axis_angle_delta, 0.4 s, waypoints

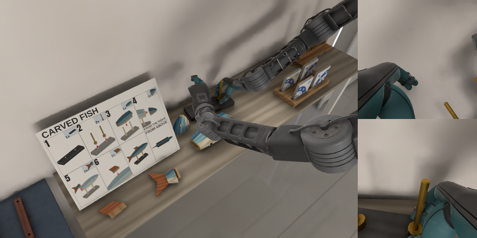R 536 -190 840, 39 16 -91, 40 -92 1, 27, tips 15 25 124, 24 67 125, 6 66 124, -10 43 56. L 627 -49 977, 25 -67 -70, -25 66 -71, 96, tips 15 12 123, 24 -106 124, 6 -106 125, -10 -40 66. Base. Camera 588 732 1716, 9 -66 -75, -99 -14 0

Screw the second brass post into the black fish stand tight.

right position: 0.3 0.1 0.0; rotation: 0.00 0.01 1.00 51.1; gripper: 2.4; thumb: 0.0 0.0 0.0; index: 0.0 -0.3 0.1; middle: 0.0 -0.3 0.1; ring: 0.0 -0.3 1.0
left position: 0.1 0.0 0.0; rotation: -0.04 0.42 -0.91 0.2; thumb: 0.0 0.0 0.0; index: 0.0 0.0 0.0; middle: 0.0 0.0 0.0; ring: 0.0 0.0 0.0
base: 0.0 0.0 0.0
